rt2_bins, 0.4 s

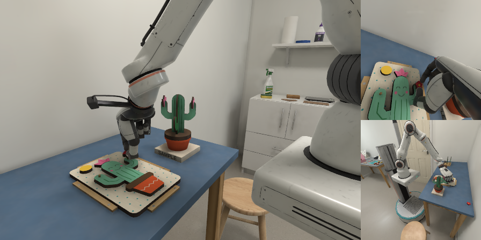R 556 243 37, 5 -2 -100, 95 -31 5, 8, tips 25 44 155, 25 85 157, 9 63 94, -14 60 83, -30 58 75. Base. Camera 40 518 319, 69 -66 -28, -69 -73 2

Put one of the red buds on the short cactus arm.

0 128 128 127 128 128 131 247 128 127 128 128 128 128 128 127 130 128 127 129 128 128 129 128 128 128
